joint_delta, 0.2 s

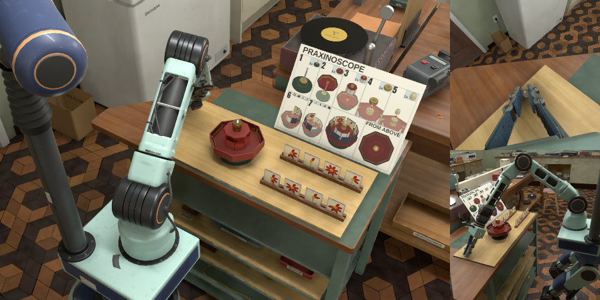R joints -11 48 11 96 59 18 83, 611 314 837, 30 50 -81, 86 -52 0, 16. Torso joints 328. Base. Camera -506 -549 1996, 61 38 -70, 53 -85 0

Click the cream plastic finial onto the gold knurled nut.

R509460493532501507510484 B500500500
